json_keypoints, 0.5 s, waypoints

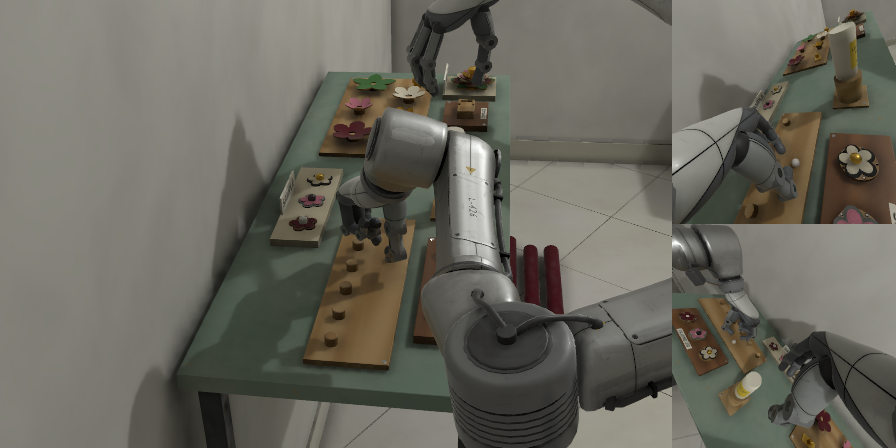R 495 -238 193, 0 0 -100, 92 39 0, 53, tips 13 16 134, 25 86 135, 6 85 136, -11 86 131. L 584 -43 31, -8 -6 -99, -62 79 0, 10, tips 17 -32 122, 18 -70 123, 7 -46 80, -11 -44 71. Camera 488 929 645, 14 -85 -51, -99 -13 -5
{"right": {"points": [495.4, -237.6, 313.3, 461.7, -252.0, 193.3, 529.2, -223.5, 193.3], "thumb": [12.9, 16.2, 134.3], "index": [25.1, 85.7, 135.3], "middle": [6.5, 85.5, 135.5], "ring": [-11.2, 86.2, 131.4]}, "left": {"points": [594.5, -35.4, 150.0, 575.1, -31.1, 30.7, 593.6, -54.8, 30.6], "thumb": [16.6, -31.8, 122.1], "index": [18.2, -69.6, 123.3], "middle": [7.1, -46.4, 80.2], "ring": [-10.8, -43.5, 71.1]}}

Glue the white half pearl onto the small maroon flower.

{"right": {"points": [495.5, -237.5, 313.2, 461.5, -252.1, 193.2, 529.5, -223.3, 193.2], "thumb": [12.4, 15.5, 134.3], "index": [25.0, 85.7, 135.3], "middle": [6.4, 85.6, 135.5], "ring": [-11.2, 85.6, 131.4]}, "left": {"points": [586.5, -41.4, 130.0, 567.6, -37.8, 10.6, 585.9, -61.6, 10.8], "thumb": [16.6, -32.5, 122.1], "index": [17.8, -69.6, 123.4], "middle": [7.0, -46.5, 79.9], "ring": [-10.8, -43.5, 71.2]}}
